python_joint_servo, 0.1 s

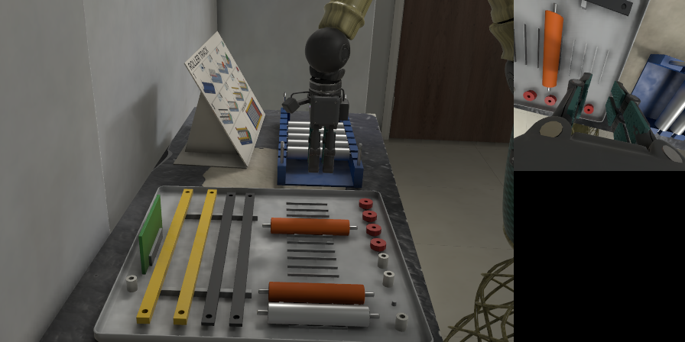R joints 153 10 24 126 -33 -37 49, 571 -89 875, 0 -1 -100, -6 -100 1, 36. Torso joints 479. Base. Camera 720 989 1335, -1 -91 -41, -100 1 1
arm.servo_j([2.672, 0.169, 0.419, 2.192, -0.576, -0.650, 0.856])
arm.gripper.move(0.036)
torso.move(0.479)
base.move(0.000, 0.000, 0.000)

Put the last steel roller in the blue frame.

arm.servo_j([2.640, 0.103, 0.490, 2.140, -0.530, -0.654, 0.895])
